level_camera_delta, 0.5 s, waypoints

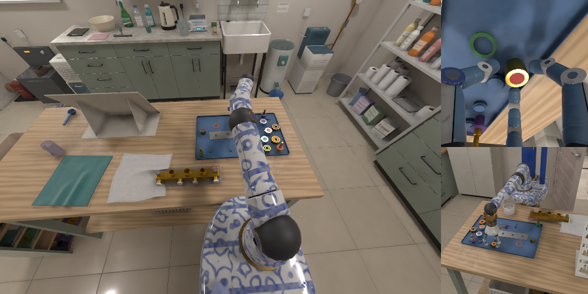R 122 679 731, -1 99 12, -9 -12 99, 44, tips 0 -31 147, 26 15 146, -26 15 147. Base. Head -4 54. Camera 1588, 0 81 59, 100 0 0

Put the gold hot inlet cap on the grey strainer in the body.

R500503501500500500490t500505500i496498500m505497500 B500500500
